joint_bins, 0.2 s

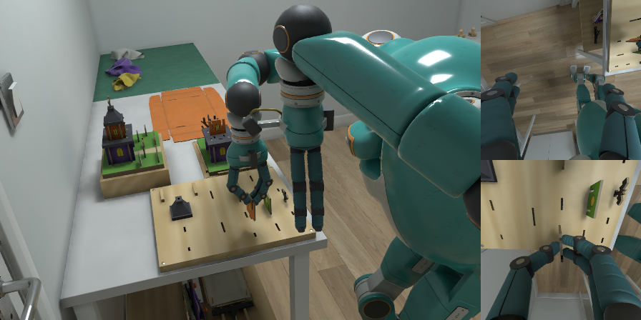R joints 104 31 -67 101 -93 95 72, 418 42 90, 0 1 -100, -94 -33 -1, 0, tips 0 -8 145, 12 8 147, -12 9 146. L joints 92 101 -34 127 -57 107 -32, 329 308 272, 0 0 -100, 0 -100 0, 126, tips 0 75 145, 12 -74 147, -12 -74 147. Torso joints 426. Base. Camera 392 857 631, 4 -88 -48, -100 -1 -7

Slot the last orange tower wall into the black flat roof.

127 146 134 136 137 133 92 0 128 128 128 128 128 128 128 128 128 128 128 128 128 128 128 128 255 128 128 128 128 128 128 128 128 128 128 128 128 128
